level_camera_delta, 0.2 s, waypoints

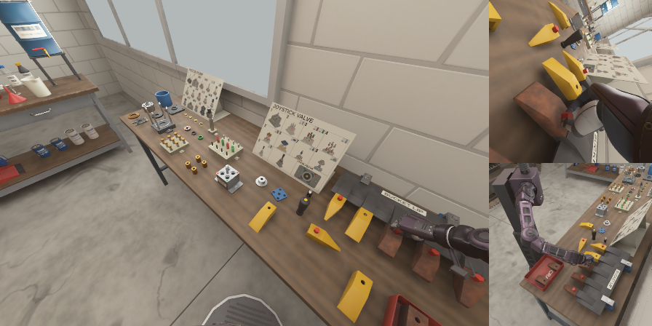R 528 568 226, 24 94 25, -72 0 69, 2, tips 13 30 103, 13 52 105, 6 37 55, -8 34 48, -18 34 44. Base. Camera 651, 0 71 70, 100 0 0

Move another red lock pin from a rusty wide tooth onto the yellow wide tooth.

R500480502500500500498t507540473i511456466m500500499r500501499l500502498 B500500500
